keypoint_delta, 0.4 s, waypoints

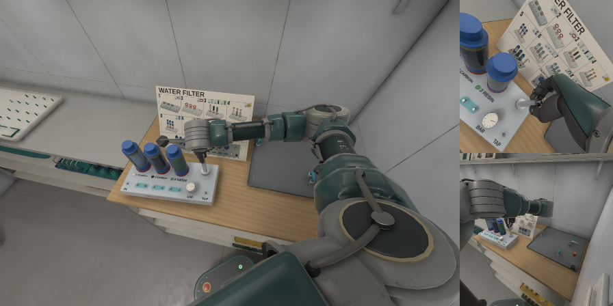R -105 570 366, 1 99 -17, -10 17 98, 10, tips 14 33 124, 24 57 125, 5 58 125, -10 42 56, -22 41 51. Base. Head -27 56. Camera 737, 0 83 56, 100 0 0

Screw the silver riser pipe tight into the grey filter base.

R503499501488503510498499490t504518494i498493498m500493497r500500500l500501500 B500500500 E500500
